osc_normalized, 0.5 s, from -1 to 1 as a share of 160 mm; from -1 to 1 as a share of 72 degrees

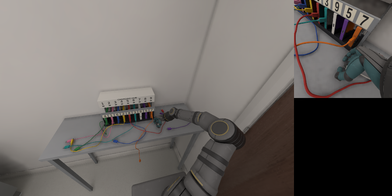R 505 -33 862, -21 38 -90, 96 24 -12, 13, tips 15 21 91, 14 57 92, 6 36 62. Base. Camera 25 140 1503, 79 -17 -59, -21 -98 0

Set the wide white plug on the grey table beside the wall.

[0.044, -0.176, -0.010, 0.021, -0.076, -0.005, 0.68, 0.000, 0.000, 0.000, 0.000, 0.000, 0.000, 0.000, 0.000, 0.000, 0.000, 0.000, 0.000]
